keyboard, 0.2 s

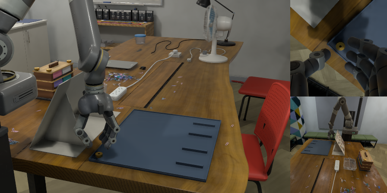R -161 534 1001, -1 100 0, 90 1 43, 32, tips 0 -29 176, 30 26 178, 0 26 178, -30 25 178. Base. Camera 609, 0 35 94, 100 0 0

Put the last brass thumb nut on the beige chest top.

-
